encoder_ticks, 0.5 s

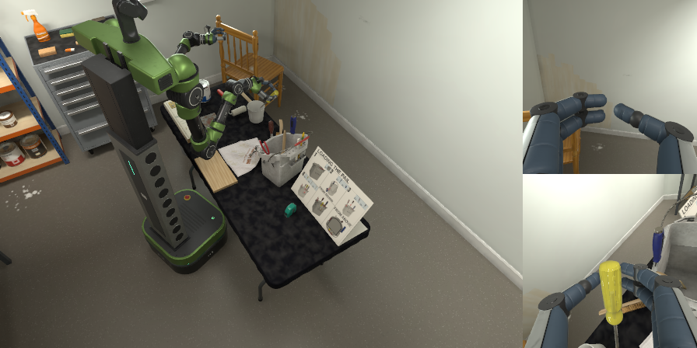R joints -7 1 130 -22 -54 142, 594 -288 392, 58 -65 -50, -81 -49 -31, 24, tips 0 -20 144, 12 21 146, -12 21 146. L joints 22 38 64 88 -75 10, 845 327 427, 97 -23 4, -23 -97 -2, 9, tips 0 14 129, 12 -12 130, -12 -12 131. Torso joints 660. Base. Camera -612 -1259 1565, 48 42 -77, 66 -75 -1
1963,2059,3529,1795,1435,3658,24,0,-20,144,12,21,146,-12,21,146,2297,2481,2775,3048,1193,2162,9,0,14,129,12,-12,130,-12,-12,131,660,0,0,2048

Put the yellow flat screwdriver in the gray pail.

1992,2080,3579,1535,1377,3713,9,0,-2,137,12,4,140,-12,3,139,2297,2481,2776,3047,1193,2162,9,0,14,129,12,-13,130,-12,-12,131,660,0,0,2048
